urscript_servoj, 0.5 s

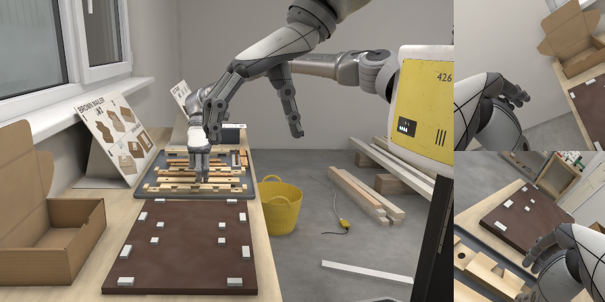R joints 69 75 -79 104 119 -46 -50, 604 -301 65, 0 0 -100, 22 98 0, 38, tips 14 23 135, 25 78 135, 6 78 135, -11 44 71. L joints 94 72 -67 106 -100 80 -123, 602 202 331, 0 0 -100, -100 0 0, 104, tips 9 10 133, 25 -112 135, 6 -113 135, -11 -113 131. Torso joints 612. Base. Camera 743 645 448, -21 -93 -31, -98 22 1
servoj([1.2016, 1.3171, -1.3749, 1.8095, 2.0735, -0.7990, -0.8715]) # right
rq_move(161) # right
set_thumb([0.014, 0.023, 0.135]) # right
set_index([0.025, 0.078, 0.135]) # right
set_middle([0.006, 0.078, 0.135]) # right
set_ring([-0.011, 0.044, 0.071]) # right
servoj([1.6395, 1.2635, -1.1618, 1.8543, -1.7521, 1.3943, -2.1501]) # left
rq_move(0) # left
set_thumb([0.009, 0.010, 0.133]) # left
set_index([0.025, -0.112, 0.135]) # left
set_middle([0.006, -0.113, 0.135]) # left
set_ring([-0.011, -0.113, 0.131]) # left
set_torso([0.612])
set_base([0.000, 0.000, 0.0000])

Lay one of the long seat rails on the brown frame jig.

servoj([1.1424, 1.2798, -1.3811, 1.7836, 2.0403, -0.7550, -0.8969]) # right
set_base([0.000, 0.000, 0.0003])
